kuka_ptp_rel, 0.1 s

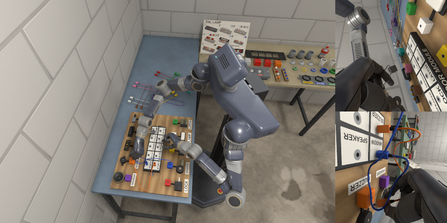R joints 39 55 -92 85 64 -27 -73, 579 -11 81, 75 11 -65, -14 99 1, 0, tips 12 35 124, 22 56 126, 7 45 63, -10 43 56, -22 42 51. L joints 75 40 -117 129 37 -40 -63, 372 -4 152, 77 -25 -59, 26 96 -8, 13, tips 15 -27 124, 15 -67 125, 7 -44 74, -10 -40 66, -21 -39 60. Torso joints 649. Base. Camera 535 610 1289, -18 -59 -79, -96 29 0

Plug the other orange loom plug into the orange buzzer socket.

R: GRIP(0.0)
